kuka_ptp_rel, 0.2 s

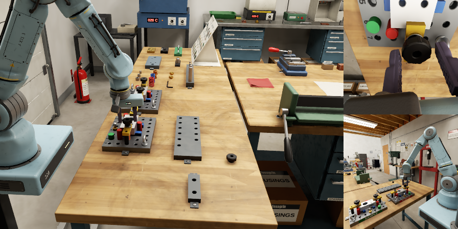R joints 3 22 28 131 -29 35 -73, 402 127 97, 0 1 -100, 97 25 0, 41. Torso joints 569. Base. Camera 617 -812 600, -4 89 -45, 100 5 2

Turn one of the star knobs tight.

PTP_REL {A1 6.10, A2 1.52, A3 6.19, A4 -0.36, A5 -5.09, A6 1.58, A7 -21.19}
